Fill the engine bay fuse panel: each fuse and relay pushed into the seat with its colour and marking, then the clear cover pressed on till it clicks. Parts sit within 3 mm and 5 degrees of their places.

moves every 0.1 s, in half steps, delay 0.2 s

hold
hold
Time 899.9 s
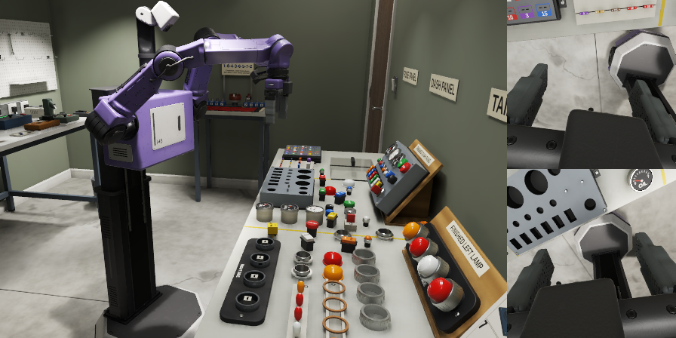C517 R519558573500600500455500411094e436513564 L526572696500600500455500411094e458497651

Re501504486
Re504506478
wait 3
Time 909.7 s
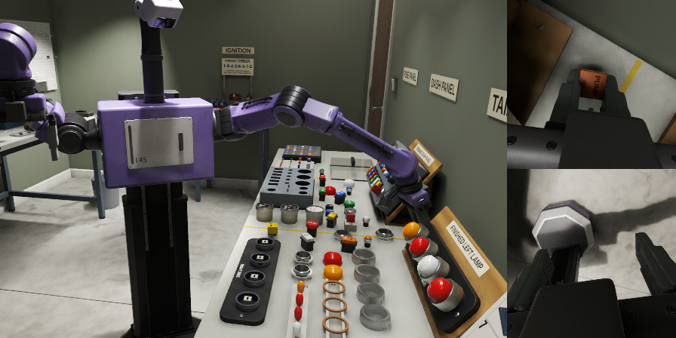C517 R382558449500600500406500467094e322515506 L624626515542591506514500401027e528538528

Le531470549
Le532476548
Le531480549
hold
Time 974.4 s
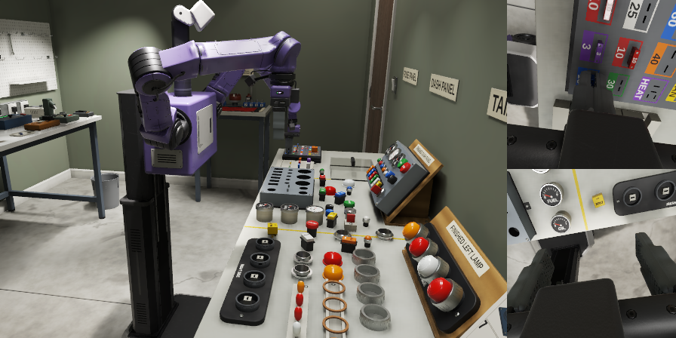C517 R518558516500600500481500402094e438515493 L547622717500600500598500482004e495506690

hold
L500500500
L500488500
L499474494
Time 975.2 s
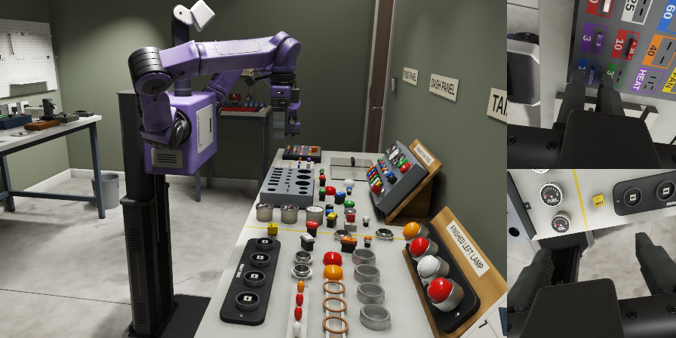C517 R517558516500600500481500402094e438515493 L546617713500600500598500482018e493503687

L492498353
L490514353
L491536376
L492554404
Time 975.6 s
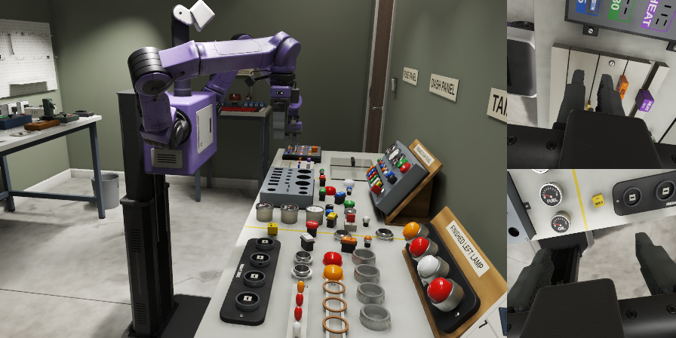C517 R517558516500600500481500402094e438515493 L546615692500600501598500482018e491499674

L495560439
L499556469
L498538488
hold
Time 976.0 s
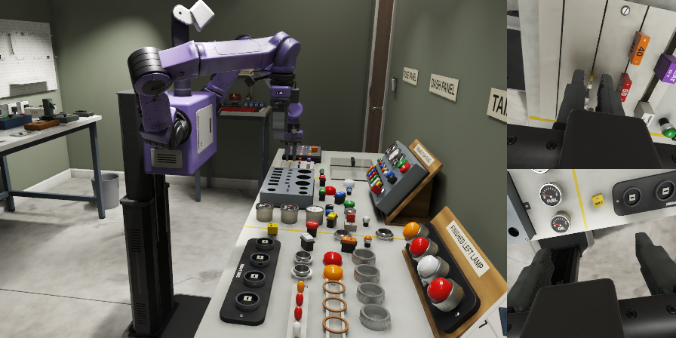C517 R517558516500600500481500402094e438515493 L545622680500600501598500482018e494501668

hold
L500502500
hold
hold
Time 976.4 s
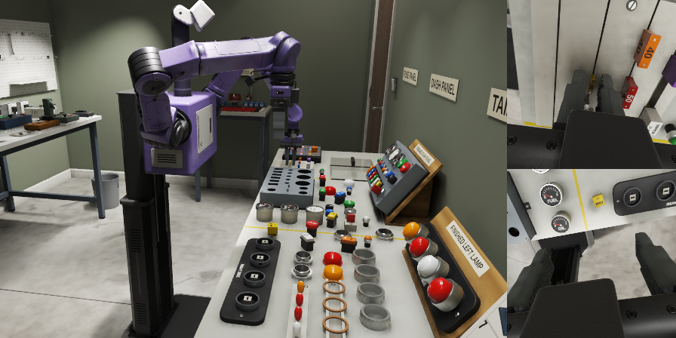C517 R517558516500600500481500402094e438515493 L544626679500600500598500482018e497503668

hold
hold
L500500500500500500482
hold
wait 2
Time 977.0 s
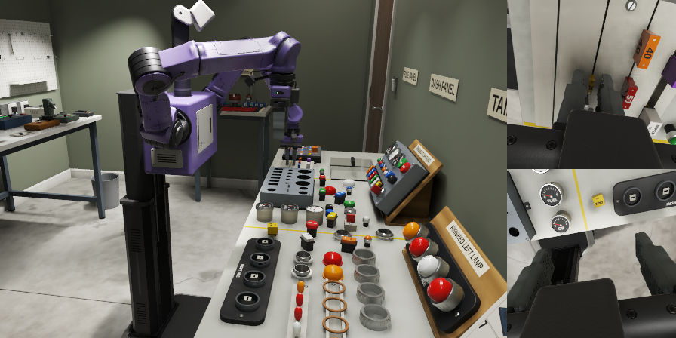C517 R517558516500600500481500402094e438515493 L545626679500600500598500482004e497503668

L500498500
hold
L500490500
L500478500
L499458507
L500436518e456472512
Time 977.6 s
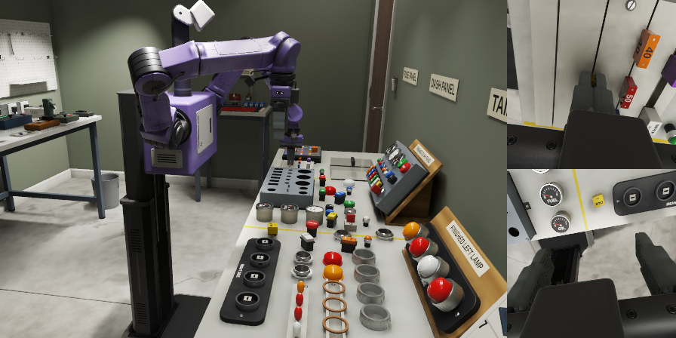C517 R518558516500600500481500402094e438515493 L545625679500600500598500482004e496502668

L504430546e457474525
L507440582
L513460615
L515474635
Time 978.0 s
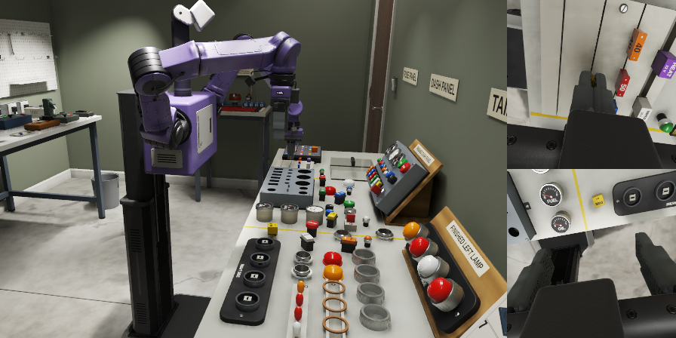C517 R517558516500600500481500402094e438515493 L545616683500600500598500482004e490498671

L517484643
L515488644
L513494645
L513498645
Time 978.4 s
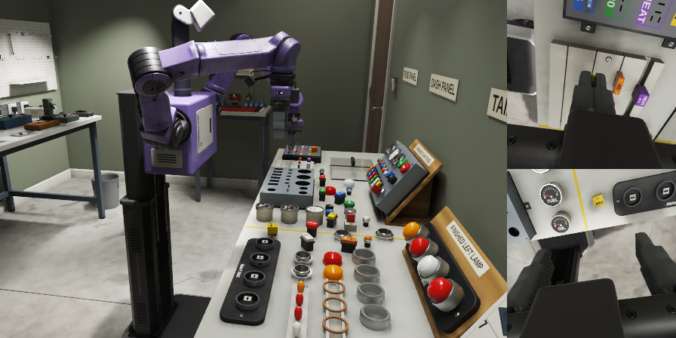C517 R518558516500600500481500402094e438515493 L547612703500600499598500482004e490500682

L514504646
L516510645
L514516637
L512524621
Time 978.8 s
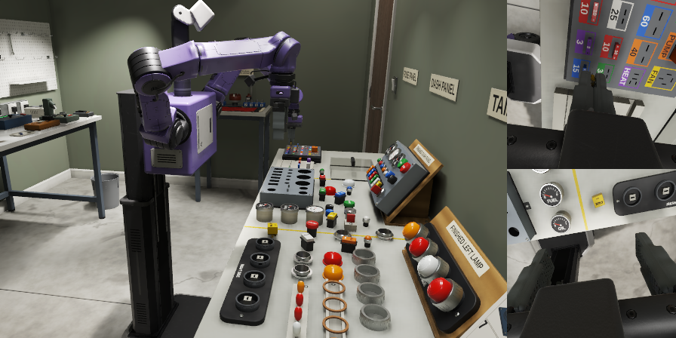C517 R517558516500600500481500402094e438515493 L550611725500600499598500482004e493505694

L508532593
L505538556e513538543
L502534526
L502524508
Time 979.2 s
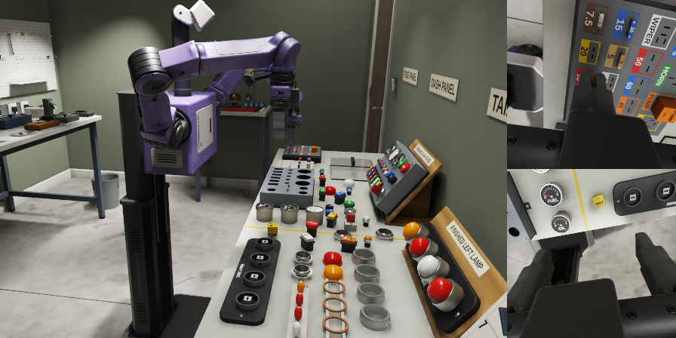C517 R517558516500600500481500402094e438515493 L551614742500600499598500482004e496511702

hold
hold
hold
hold
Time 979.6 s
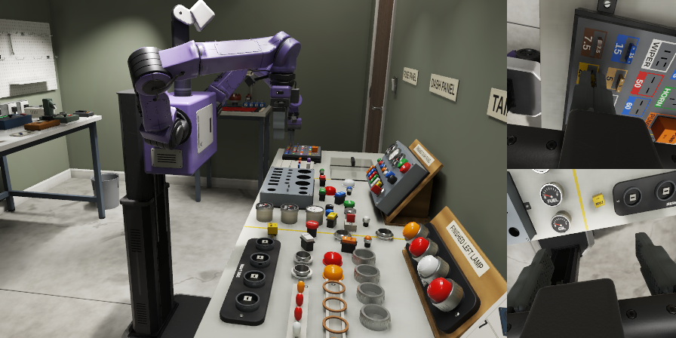C517 R518558516500600500481500402094e438515493 L552619745500600500598500482004e497514705

L500502500
L500506500
L500510500
L500514500
L500516500
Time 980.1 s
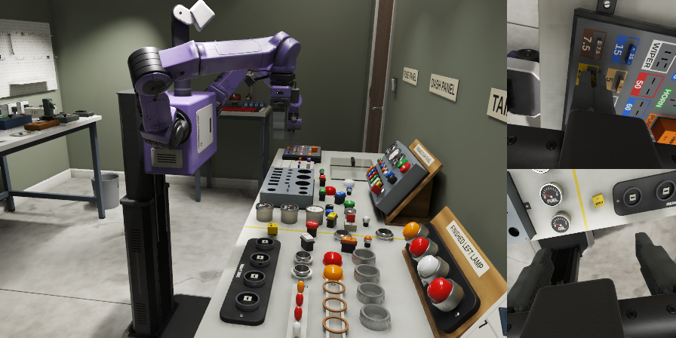C517 R517558516500600500481500402094e438515493 L552619745500600500598500482004e497515705

L500520500
L500524500
L500530500
L500536500
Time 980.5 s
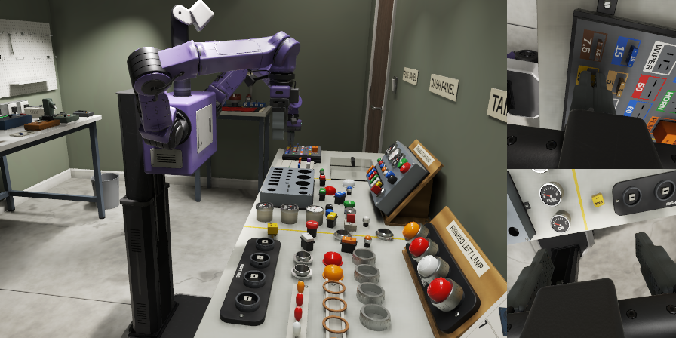C517 R517558516500600500481500402094e438515493 L552620745500600501598500481004e498516705

L500540500
L500540500
L500534500
L500514500
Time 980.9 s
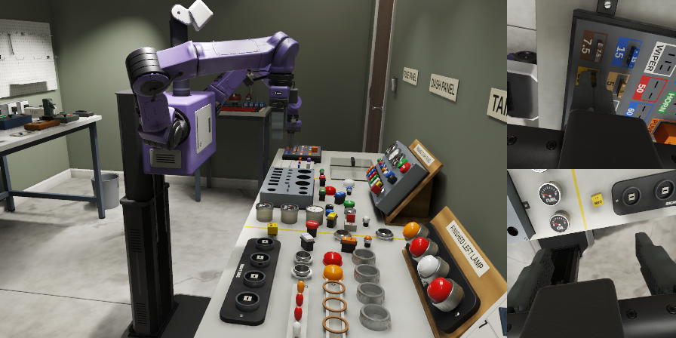C517 R517558515500600501481501402094e438515493 L552622745501600501598500481004e498517706

L500498500
L500496500
L500494500
hold
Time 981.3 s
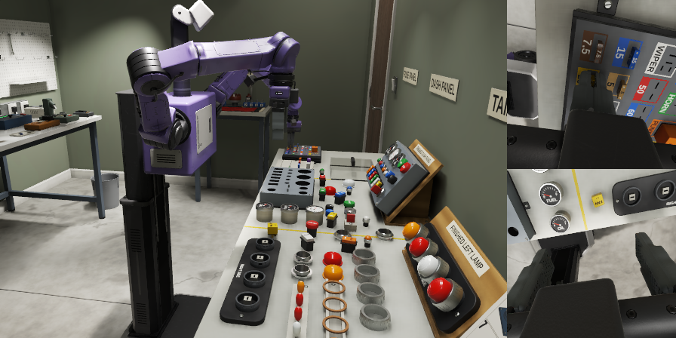C517 R517558516500600500481500402094e438515493 L552622745500600500598500481004e498516705

hold
hold
L500496500499500498514
L500498500
hold
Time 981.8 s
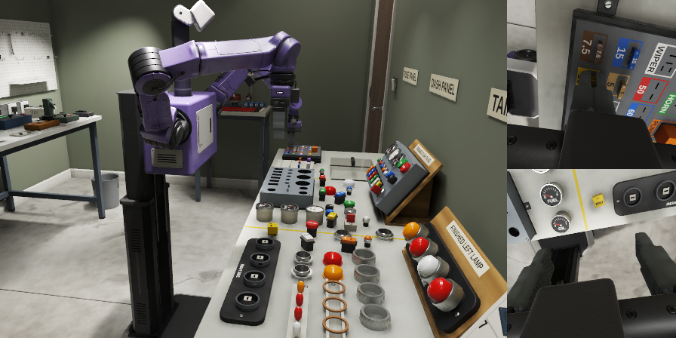C517 R518558516500600500481500402094e438515493 L552622745500600500598500482005e498516705

L500500500
L500488500
L499474494
L495464464
